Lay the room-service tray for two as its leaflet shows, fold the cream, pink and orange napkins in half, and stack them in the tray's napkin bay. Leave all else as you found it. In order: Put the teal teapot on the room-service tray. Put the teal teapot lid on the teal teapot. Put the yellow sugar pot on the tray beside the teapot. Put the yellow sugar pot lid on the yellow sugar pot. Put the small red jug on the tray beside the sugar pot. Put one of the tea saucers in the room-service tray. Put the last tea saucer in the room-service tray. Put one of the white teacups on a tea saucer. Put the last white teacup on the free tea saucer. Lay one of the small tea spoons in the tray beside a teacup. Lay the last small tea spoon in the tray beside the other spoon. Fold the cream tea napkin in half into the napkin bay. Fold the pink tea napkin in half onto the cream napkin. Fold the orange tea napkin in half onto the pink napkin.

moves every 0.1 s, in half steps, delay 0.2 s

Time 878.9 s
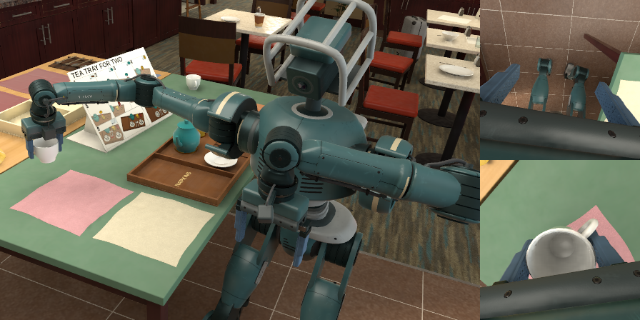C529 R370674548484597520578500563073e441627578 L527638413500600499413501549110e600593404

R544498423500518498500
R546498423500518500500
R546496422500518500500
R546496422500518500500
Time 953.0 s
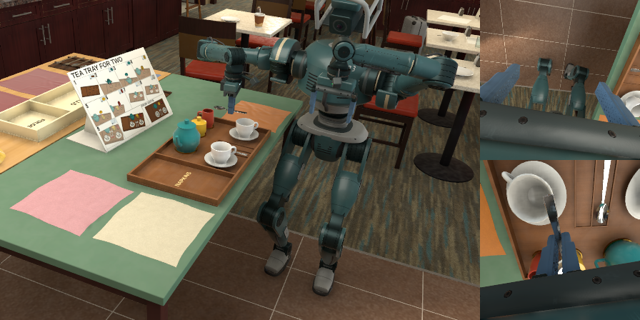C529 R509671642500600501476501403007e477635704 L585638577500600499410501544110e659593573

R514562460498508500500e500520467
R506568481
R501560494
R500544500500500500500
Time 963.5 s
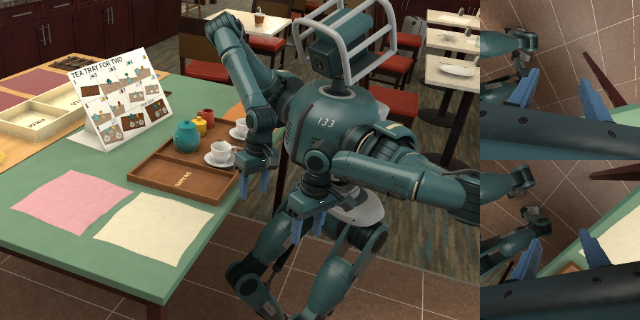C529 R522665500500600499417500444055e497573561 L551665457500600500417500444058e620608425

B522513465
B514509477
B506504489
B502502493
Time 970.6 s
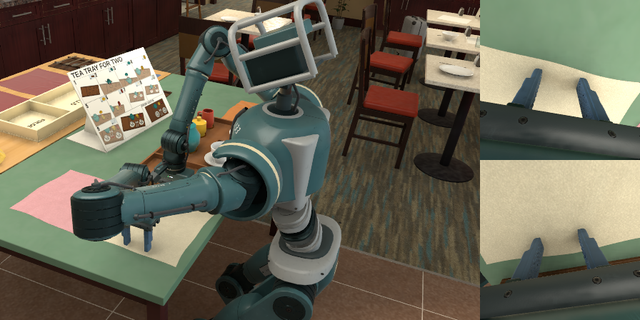C529 R468700530500600500406500534047e491583567 L450699481500600500406500534047e449619411

hold
hold
L500504498
R498504500500500502494 L500504498500500500495
L500506500
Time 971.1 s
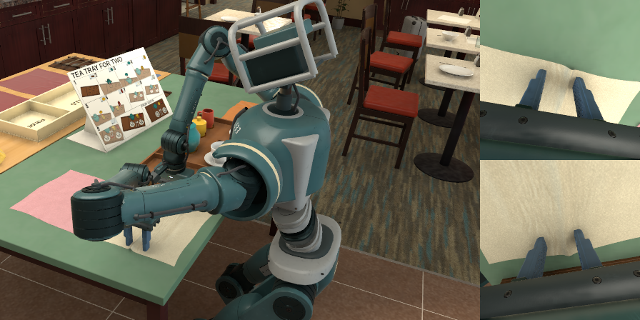C529 R469700530501600500406501534041e491583567 L450699481500600500406500534040e449619411

R498504502500500500495 L500506500500500498495
hold
R498506502502500500494 L500506500500500500494
hold
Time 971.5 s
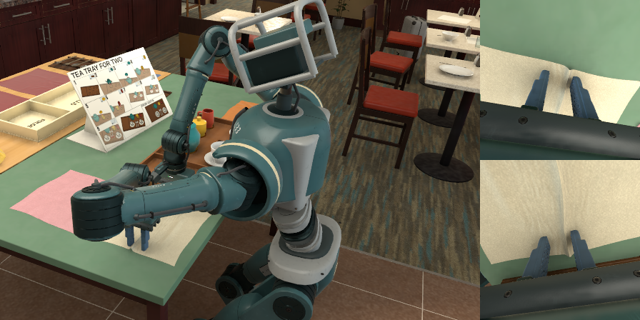C529 R469700530500600500406500534031e491583566 L450699481500600500406500534031e449619411

R500504502500500500495 L500504498500500498494
hold
L500506500
hold
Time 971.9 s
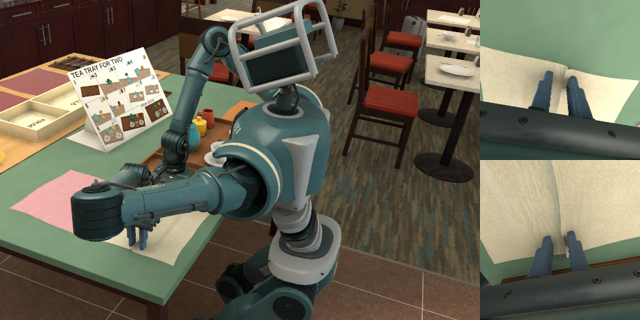C529 R469700530500600500406500534021e491583566 L450699481500600500406500534020e449619411

R498506502502500500494 L500506498498500500495
hold
R500504500500500500495 L500504498500500500495
hold
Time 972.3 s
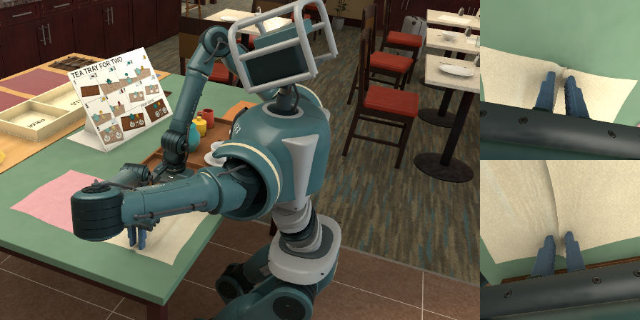C529 R468700530500600500406500535015e491583566 L450699481500600500406500534015e449619411

R498504502500500500497 L500506498
hold
R500506502500500500497 L500506498500500498496
hold
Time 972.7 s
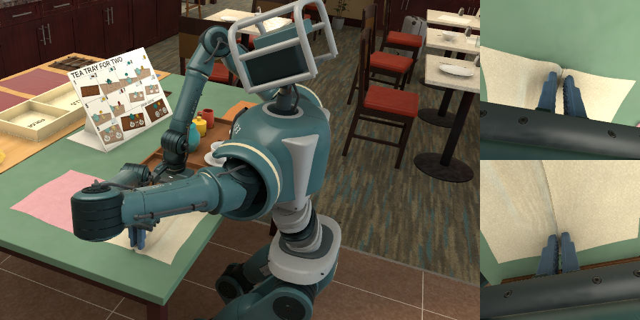C529 R468700530500600500406501535006e491583566 L450699481499600500406499534011e449619411

R500504502502500500505
hold
R500506500500498500495 L500506498498500500495
hold
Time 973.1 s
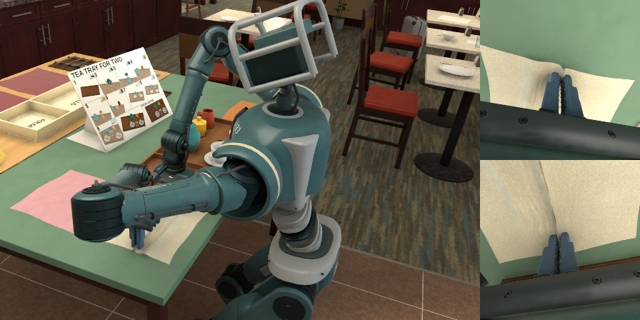C529 R468700530500600500406500535004e491583566 L450699481500600501406500534005e449619411

R500504502500500500500 L500504498
R500504502 L500506498
hold
R500506502
hold
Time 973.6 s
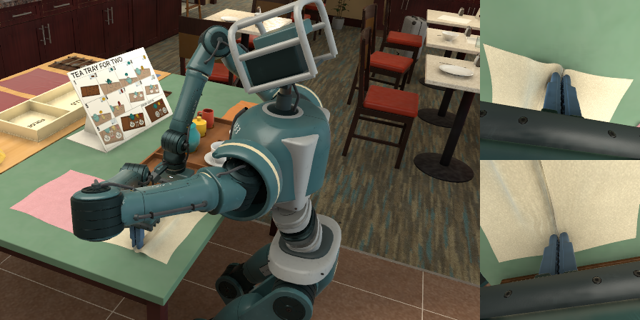C529 R468700530500600500406500534002e491583566 L450699481500600500406500534002e449619411

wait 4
R500498502 L500498498
R500488502 L500488498
R500474502 L500472498
R502460500 L500458500
R502446500 L500448500
R502438500 L500440500
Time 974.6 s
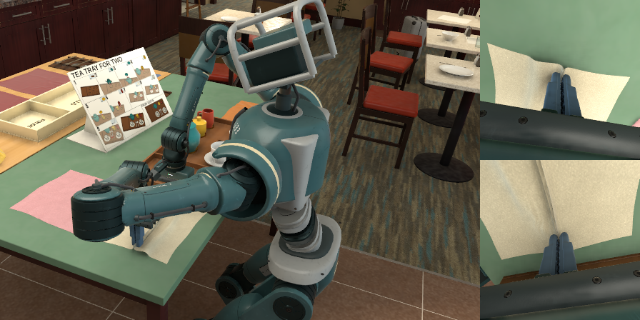C529 R468696530500600500406500534002e494580568 L450695481500600500406500535002e450618410

R500436502 L500436500
R500436502 L500434500
R501434506 L499434504e509470498
R500436510 L502438509500498500500e505468505
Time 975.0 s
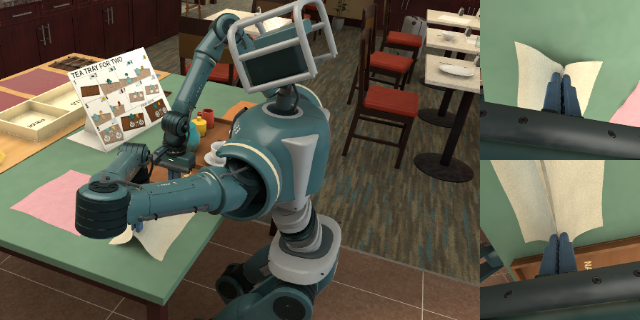C529 R468684530500600500406500534002e499575573 L450684481500600500406500534002e452615408

R496448522500492498500 L509448516500492500500
R490462531500484498500 L514460521498486500500
R485472536500478500500 L520472524498480500500
R480480539500474500500 L526480525500474500500
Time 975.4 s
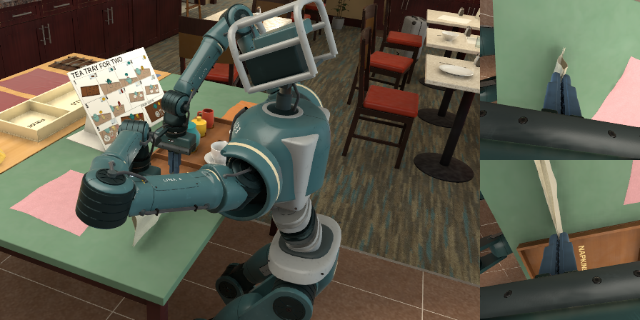C529 R468669533500600500405500530002e506570582 L451669484500600500405500530002e452607410

R477486542500472500500 L529486530500472500500
R479490545502472500500 L528490534500472500500
R478490547502472500500 L527492538500472498500e489468547
R477492544500472500500 L529492540500472498500
